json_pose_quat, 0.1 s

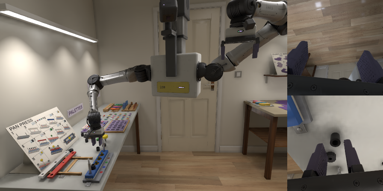R 339 -443 836, 0 0 -100, 36 -93 0, 34. L 342 336 1347, 0 0 -100, 0 -100 0, 94. Base. Camera 1069 288 1333, -88 -44 -19, -44 90 -5
{"right": {"position": [0.339, -0.443, 0.836], "rotation": [0.000, -0.983, -0.182, 0.000], "gripper": 0.034}, "left": {"position": [0.342, 0.336, 1.347], "rotation": [0.000, -1.000, -0.001, 0.000], "gripper": 0.094}, "base": [0.000, 0.000, 0.000]}

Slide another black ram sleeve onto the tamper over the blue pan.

{"right": {"position": [0.340, -0.443, 0.834]}, "left": {"position": [0.342, 0.336, 1.348]}}
